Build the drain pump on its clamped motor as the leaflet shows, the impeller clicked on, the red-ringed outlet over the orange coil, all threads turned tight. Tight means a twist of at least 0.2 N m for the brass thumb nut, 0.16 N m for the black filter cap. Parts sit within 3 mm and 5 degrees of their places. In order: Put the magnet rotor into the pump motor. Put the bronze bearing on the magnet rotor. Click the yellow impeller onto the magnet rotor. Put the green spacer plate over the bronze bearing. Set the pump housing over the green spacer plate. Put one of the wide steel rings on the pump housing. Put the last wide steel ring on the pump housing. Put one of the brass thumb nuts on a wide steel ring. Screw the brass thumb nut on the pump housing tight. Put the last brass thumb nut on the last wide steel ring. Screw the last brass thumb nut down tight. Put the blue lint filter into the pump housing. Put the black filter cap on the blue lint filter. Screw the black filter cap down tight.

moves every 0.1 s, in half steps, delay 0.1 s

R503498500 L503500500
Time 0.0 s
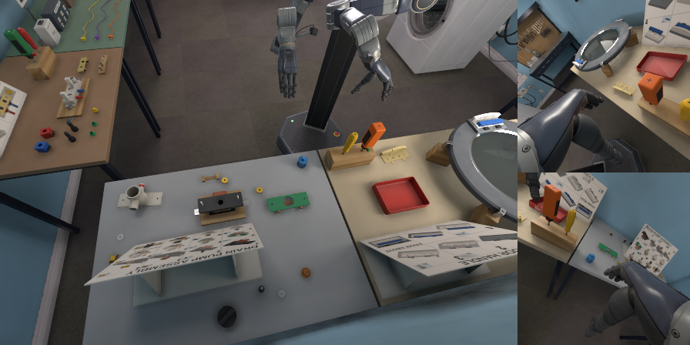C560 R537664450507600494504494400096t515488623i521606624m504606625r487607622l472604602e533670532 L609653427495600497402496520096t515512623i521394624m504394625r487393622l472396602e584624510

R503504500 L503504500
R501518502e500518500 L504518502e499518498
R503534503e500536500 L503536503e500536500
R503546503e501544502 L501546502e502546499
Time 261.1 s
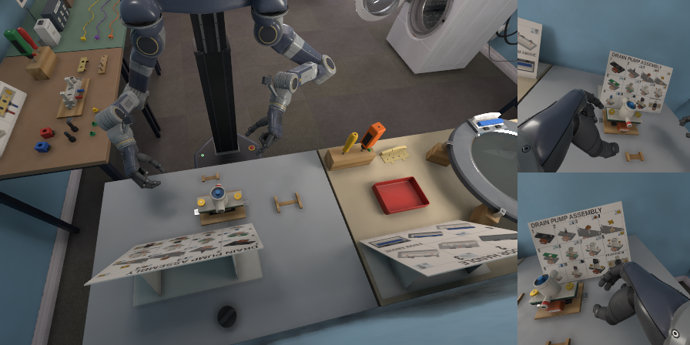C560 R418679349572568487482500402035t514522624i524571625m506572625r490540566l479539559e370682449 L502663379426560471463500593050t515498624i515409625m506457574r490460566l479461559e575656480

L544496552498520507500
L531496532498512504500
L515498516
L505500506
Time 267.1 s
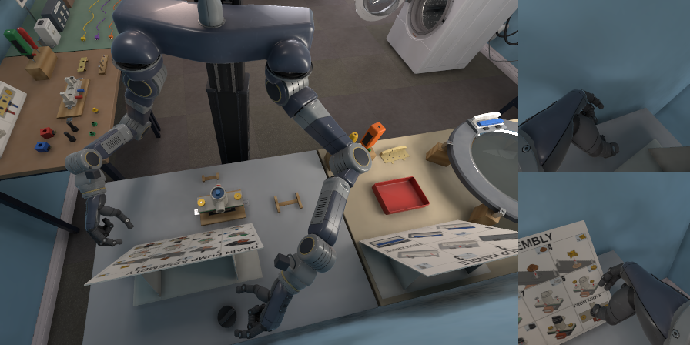C560 R401679299566568470458500409035t514522624i524571625m506572625r490540566l479539559e381682408 L492670248418557499499499600050t515498624i515409625m506457574r490460566l479461559e570647345

L498614488e451560506
L499604493e453550502
L501588494e456538499
L501558494e465524498
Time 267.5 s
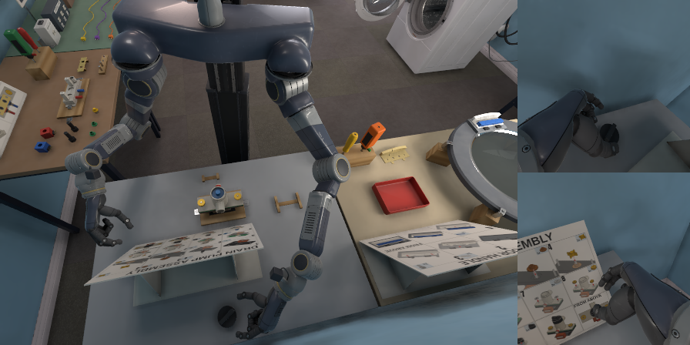C560 R401679299566568470458501409035t514522624i524571625m506572625r490540566l479539559e381682408 L491695245418557499498499600050t515498624i515409625m506457574r490460566l479461559e560660346

L500532497e478512498
L500514500e490504498
L501506502e496500498
hold
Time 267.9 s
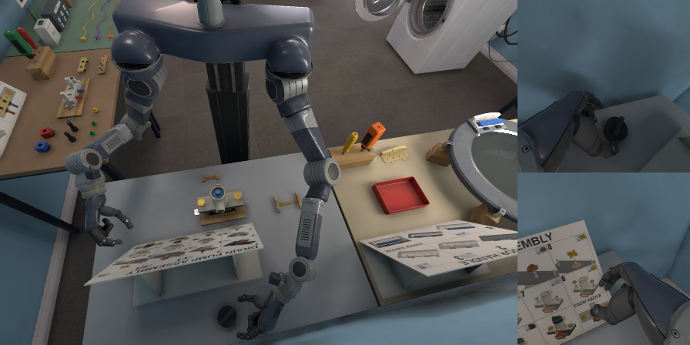C560 R401679299566568470458501409035t514522624i524571625m506572625r490540566l479539559e381682408 L491704244418557499498499600050t515498624i515409625m506457574r490460566l479461559e555663345

hold
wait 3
L501496502
hold
hold
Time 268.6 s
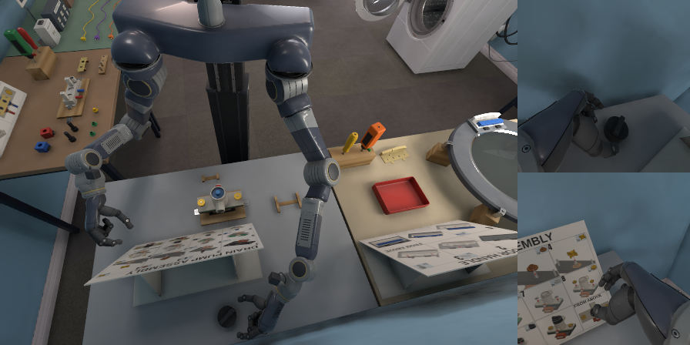C560 R401679299566568470458501409035t514522624i524571625m506572625r490540566l479539559e381682408 L491704244418558499498500600050t515498624i515409625m506457574r490460566l479461559e555663345

L501498502
hold
L498500501
L494504502498500501500
L487510503
L475518504
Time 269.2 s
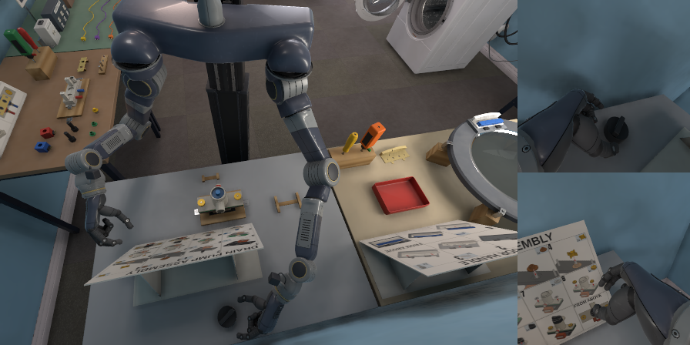C560 R401679299566568470458501409035t514522624i524571625m506572625r490540566l479539559e381682408 L491704244418557499498500600050t515498624i515409625m506457574r490460566l479461559e554664345

L467524504500498500500
L466524502
L471520503
L481512502
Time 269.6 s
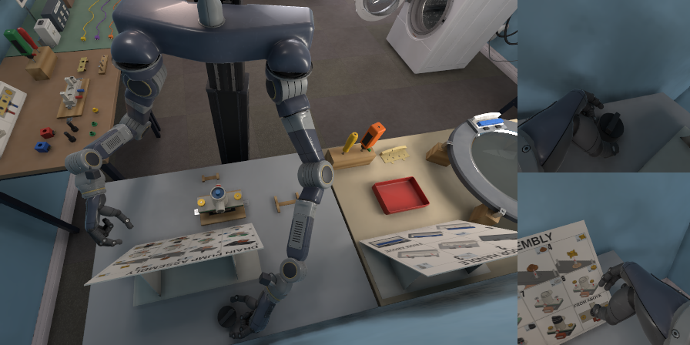C560 R401679299566568470458501409035t514522624i524571625m506572625r490540566l479539559e381682408 L485709244418557498498500600050t515498624i515409625m506457574r490460566l479461559e549666344

L490506503
hold
hold
Lt500495500i500504500
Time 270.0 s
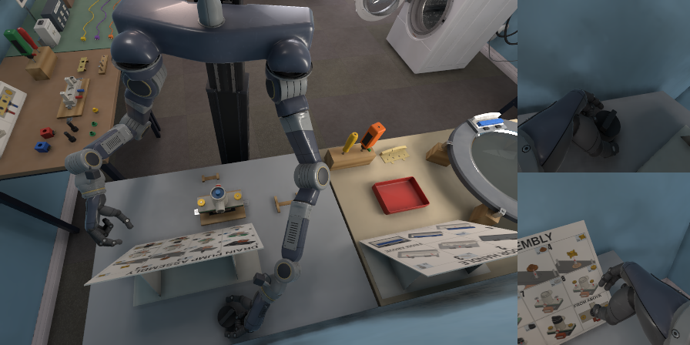C560 R401679299566568470458501409035t514522624i524571625m506572625r490540566l479539559e381682408 L482711244418557498497500600050t515498624i515409625m506457574r490460566l479461559e547666344

Lt500487500i500512500
Lt500487500i500512500
Lt501488500i500512500
Lt500499500i500502500
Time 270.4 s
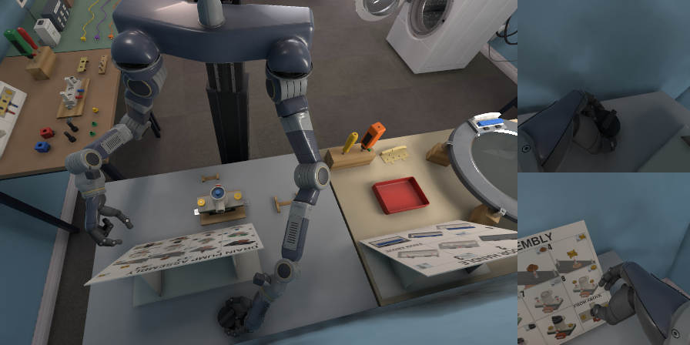C560 R401679299566568470458501409035t514522624i524571625m506572625r490540566l479539559e381682408 L482711244418557498497500600035t515487624i515418626m506457574r490460566l479461559e547666344

Lt501493499i501509499m500500498r500500498l500500499
Lt501486498i501515498m500500497r500500497l500500497
Lt501483498i501516498m500500497l501500497
Lt501481498i501518498m500500497r500500497
Lm500500497r500500497l501499498
Lm500500497l500500498
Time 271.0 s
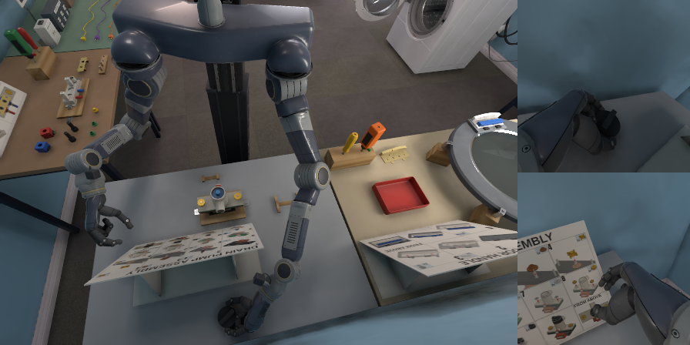C560 R401679299566568470458501409035t514522624i524571625m506572625r490540566l479539559e381682408 L482711244418557498497500600033t515487624i515420625m506457570r490460562l479461556e547666344

Li502519497m500500497r500500497l500500498
Lm500500497l500500498
Lm500500497r500499497l500499498
L501492502
L503484503i502518497m500499498r500499498l500499498
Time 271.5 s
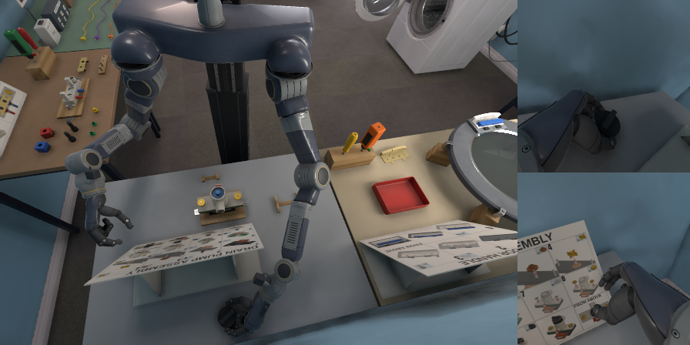C560 R401679299566568470458501409035t514522624i524571625m506572625r490540566l479539559e381682408 L482711244418557498497500600033t515487624i515420625m506456565r490460558l478460553e547666344

L513470507500504500500
L527458512500506500500e534484504
L542446517500510500500m500499499r500498499l500499499e545480508
L553440521498512501500e547478511
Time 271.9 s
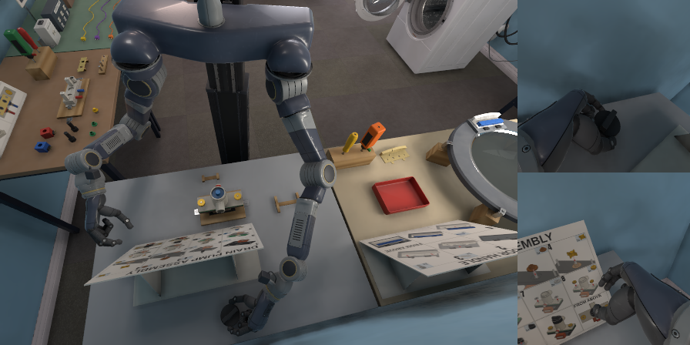C560 R401679299566568470458501409035t514522624i524571625m506572625r490540566l479539559e381682408 L486704246418557500500500600034t515487624i515420625m506455564r490459557l478459551e552665345

L560438526500514500500
L563438527500516500500
L564438525500516500500
L563438527500516500500
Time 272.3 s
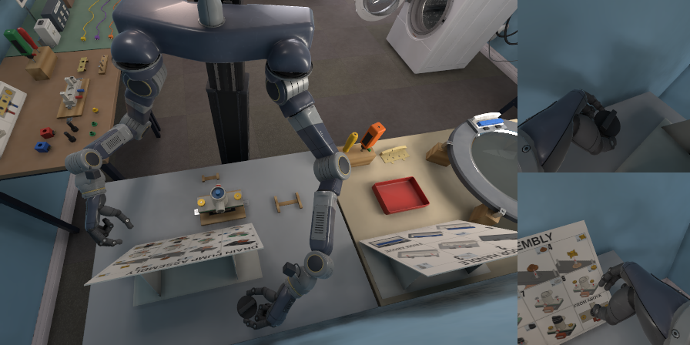C560 R401679299566568470458500409035t514522624i524571625m506572625r490540566l479539559e381682408 L501690252419557510512500599034t515487624i515420625m506455563r490457556l478458550e565659349

L563436527500516500500
L563436527501516502500
L558436530501514502500e531468506
L550438537500512500500e534470514
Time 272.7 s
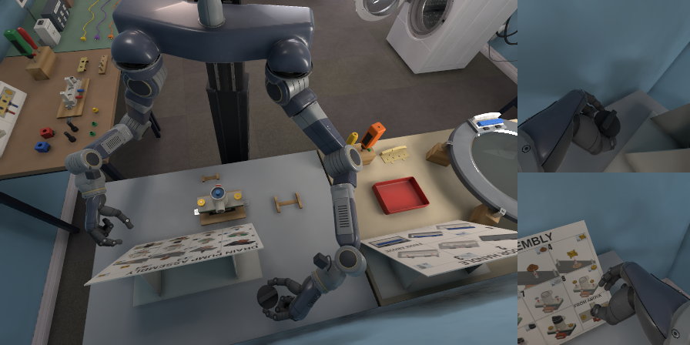C560 R401679299566568470458501409035t514522624i524571625m506572625r490540566l479539559e381682408 L513678257420557518522500598034t515487624i515420625m506455563r490457556l478458550e570655350

L539436546e537478527
L531436555500504500500e537484537
L525436560e536488545
L520434563501500502500e535488546
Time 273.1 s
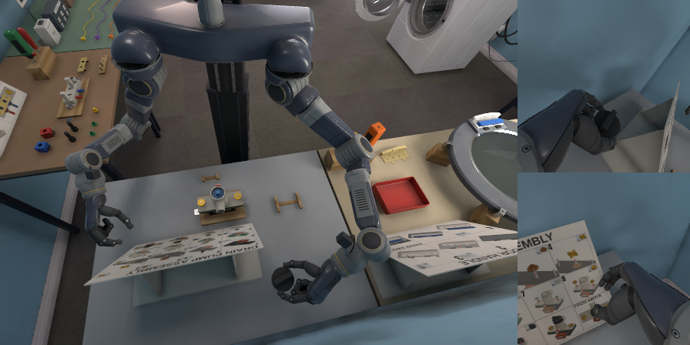C560 R401679299566568470458500409035t514522624i524571625m506572625r490540566l479539559e381682408 L521664268421558521526500597034t515487624i515420625m506455563r490457556l478458550e578650357

L517434563501498502500e533488548
L517434563e530486547
L519434565e526484546
L519434565500500500500e525482544
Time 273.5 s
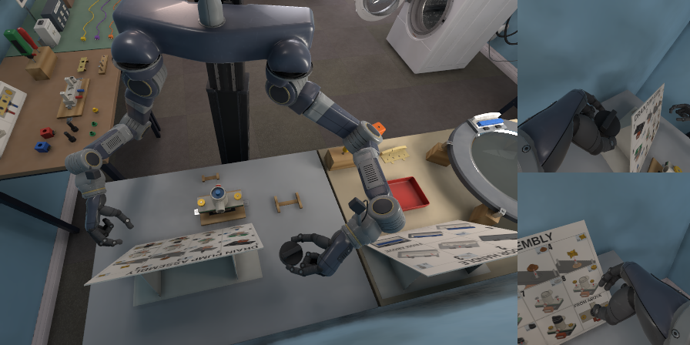C560 R401679299566568470458500409035t514522624i524571625m506572625r490540566l479539559e381682408 L526648283420557520525500597034t515487624i515420625m506455563r490457556l478458550e587646370

L517434563500498500500e522482544
L517434563e520480541
L515440557e517480537
L512450550500500500500e514480530
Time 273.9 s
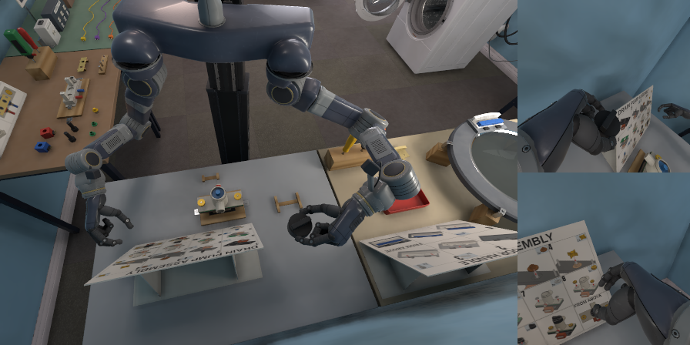C560 R401679299566568470458500409035t514522624i524571625m506572625r490540566l479539559e381682408 L529636295420557519523500597034t515487624i515420625m506455563r490457556l478458550e591643378

L508464535
L505478522
L503490510
hold
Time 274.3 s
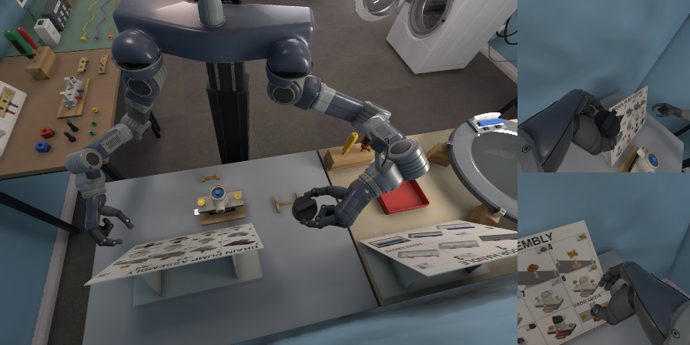C560 R401679299566568470458500409035t514522624i524571625m506572625r490540566l479539559e381682408 L531629301420558519523500597034t515487624i515420625m506455563r490457556l478458550e593640383

hold
hold
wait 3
L498500504
hold
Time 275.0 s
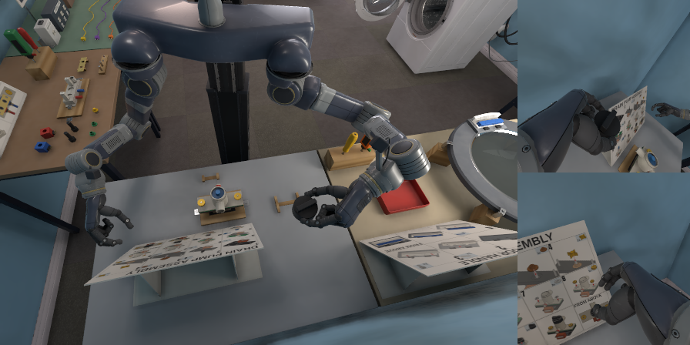C560 R401679299566568470458500409035t514522624i524571625m506572625r490540566l479539559e381682408 L531629301420557519523500597034t515487624i515420625m506455563r490457556l478458550e593640383

hold
L498498501
hold
B497500502
B488499506
B476498513
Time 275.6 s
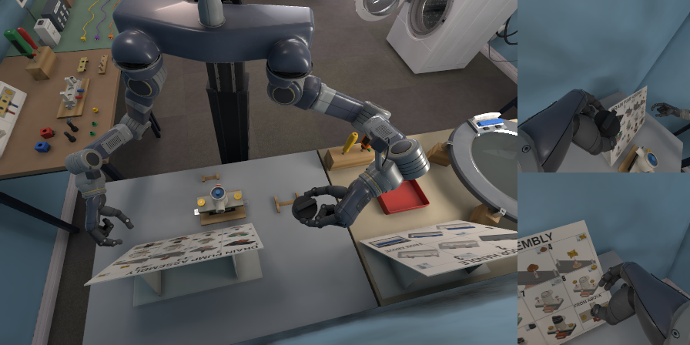C560 R402679299566568470458501409035t514522624i524571625m506572625r490540566l479539559e381682410 L531629301420557519523500597034t515487624i515420625m506455563r490457556l478458550e594640386

L500494513498498501500 B464497520
B453497526
B445496530
B440495533
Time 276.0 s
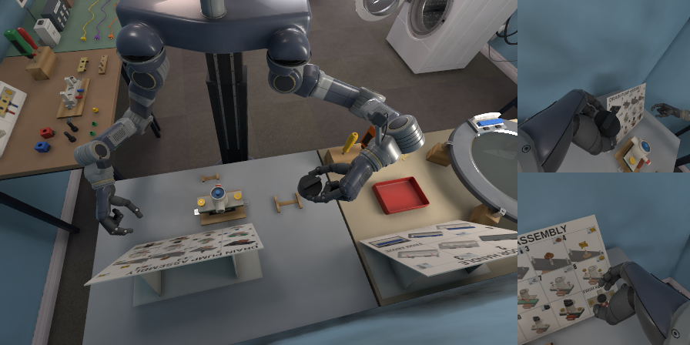C560 R408679310568568474463501407035t514522624i524571625m506572625r490540566l479539559e381682418 L537629320419557514517500599034t515487624i515420625m506455563r490457556l478458550e595640406

B438494535
B438494535
B441495533
L497500500 B446496530
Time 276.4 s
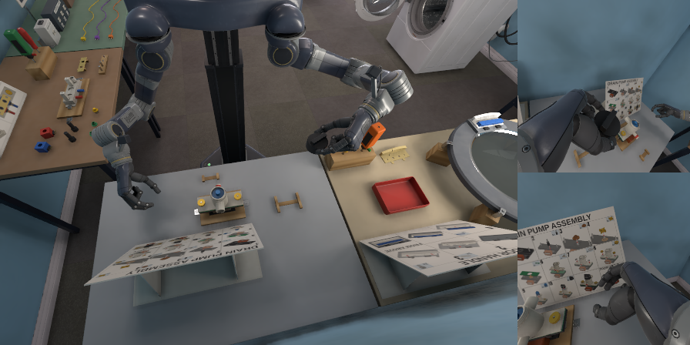C560 R419679334571568482474500403035t514522624i524571625m506572625r490540566l479539559e379682440 L546629359418557504505501600034t515487624i515420625m506455563r490457556l478458550e593640455

B454496526
B464497521
B476498514
B488499506
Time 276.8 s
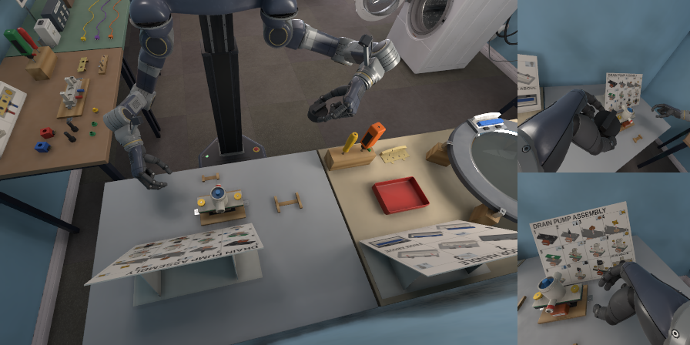C560 R424679349572568486481500402035t514522624i524571625m506572625r490540566l479539559e378682448 L549629382418557498498501600034t515487624i515420625m506455563r490457556l478458550e590640476

hold
hold
hold
L498498504500502500500
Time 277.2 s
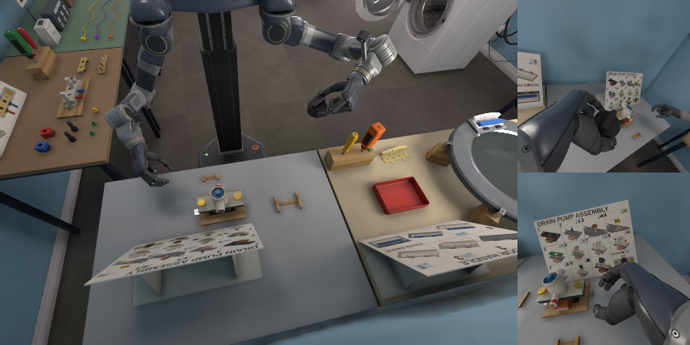C560 R425679350572568487482501402035t514522624i524571625m506572625r490540566l479539559e377682450 L550629384418557497497500600034t515487624i515420625m506455563r490457556l478458550e589640480

hold
hold
hold
hold
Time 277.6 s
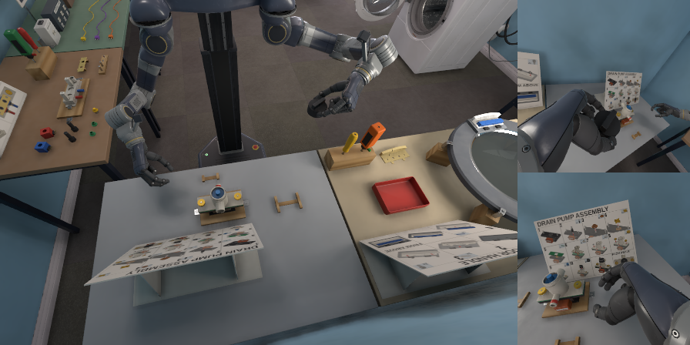C560 R424679350572568487482500402035t514522624i524571625m506572625r490540566l479539559e377682451 L549629385418557498498500600034t515487624i515420625m506455563r490457556l478458550e589640480

L488502494
L474508487
L450516473
L429524460e500504464
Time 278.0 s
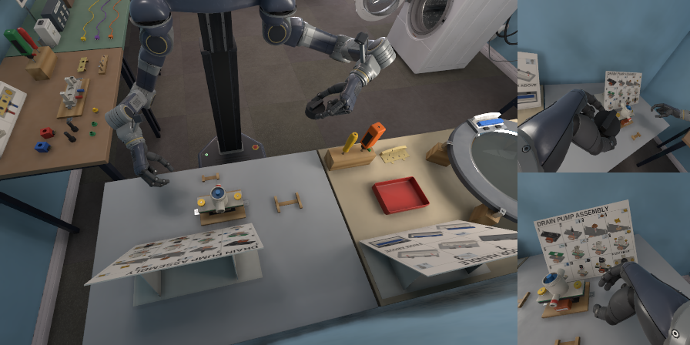C560 R425679350572568487482500402035t514522624i524571625m506572625r490540566l479539559e377682451 L547630383418557498498500600034t515487624i515420625m506455563r490457556l478458550e589641478

L412530448e500502452
L404536441e498502443
L400540439
L398542441
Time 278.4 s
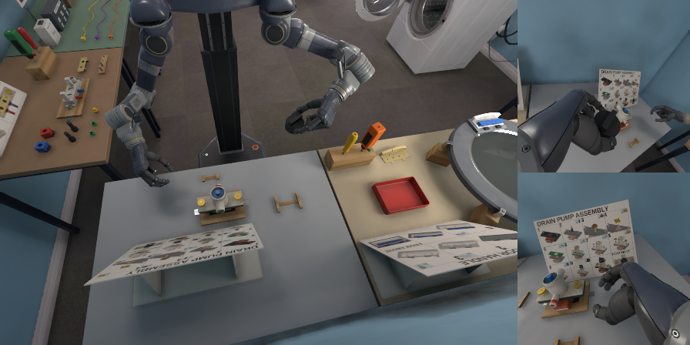C560 R424679350572568487482501402035t514522624i524571625m506572625r490540566l479539559e377682451 L527638370418557499498500600034t515487624i515420625m506455563r490457556l478458550e588642464

L398544441e484500423
L400546439e480496421
L403546440e472498417
L404548441e464504416
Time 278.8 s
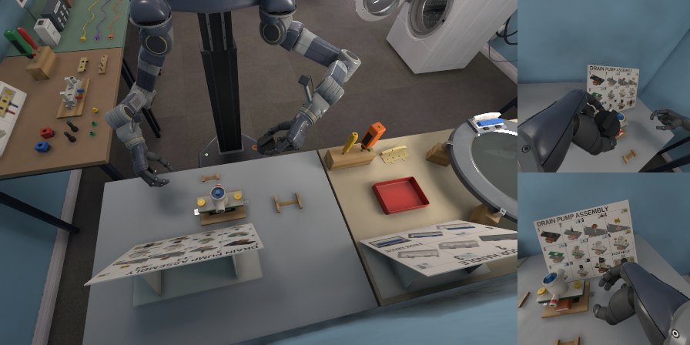C560 R424679350572568487482500402035t514522624i524571625m506572625r490540566l479539559e377682451 L507647358418557499499500600034t515487624i515420625m506455563r490457556l478458550e585642451

L404550441e455504415
R500498503 L404554441e449506418
L409556445
L416556450
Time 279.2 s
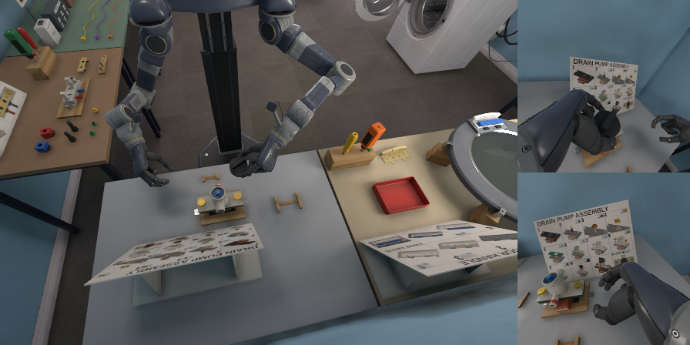C560 R424679350572568487482500402035t514522624i524571625m506572625r490540566l479539559e377682451 L486658345418557499499500600034t515487624i515420625m506455563r490457556l478458550e576643433

L435548460
L455540472
L479528486e478502482
L493514495e491498492
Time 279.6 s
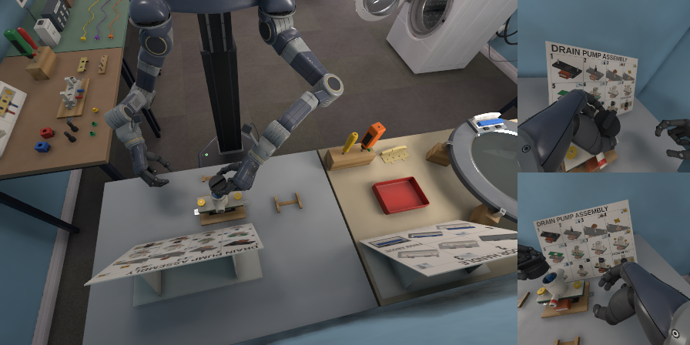C560 R424679350572568487482501402035t514522624i524571625m506572625r490540566l479539559e377682451 L471669336418557499499500600034t515487624i515420625m506455563r490457556l478458550e565647422

L502506499e497498497
Le496504498
hold
L500500503
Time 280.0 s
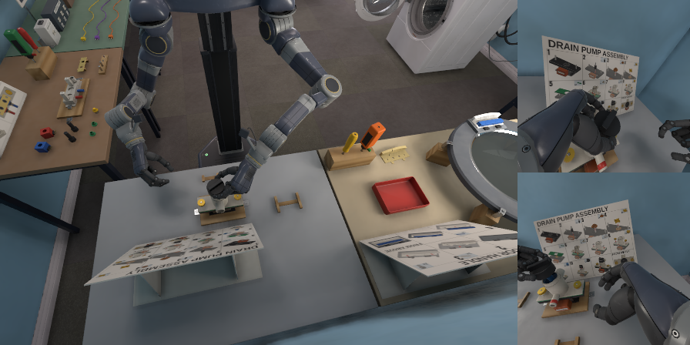C560 R424679350572568487482501402035t514522624i524571625m506572625r490540566l479539559e377682451 L470671335418557498498500600034t515487624i515420625m506455563r490457556l478458550e564646422

hold
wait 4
L503498503
hold
L503498503
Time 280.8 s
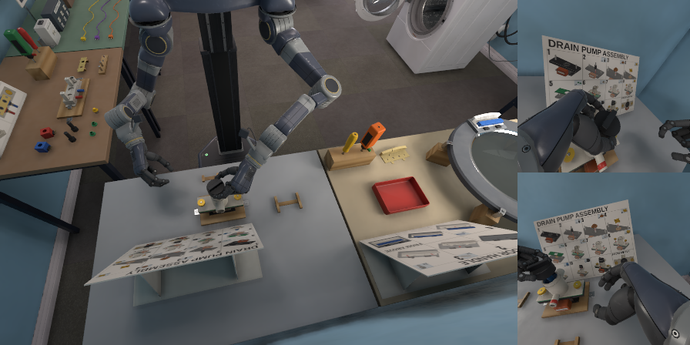C560 R424679350572568487482501402035t514522624i524571625m506572625r490540566l479539559e377682451 L470671335418557498498500600034t515487624i515420625m506455563r490457556l478458550e563647422

hold
hold
L500506503502500499500
L501514504
L503522503
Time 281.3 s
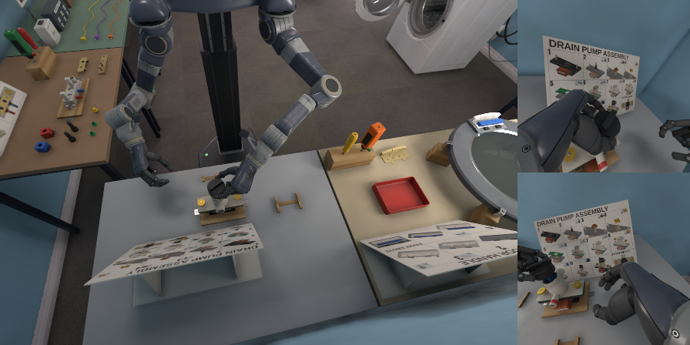C560 R424679350572568487482501402035t514522624i524571625m506572625r490540566l479539559e377682451 L470672335418557498498500600034t515487624i515420625m506455563r490457556l478458550e563647422

L501524502
L501520502
L500514503
L501508502
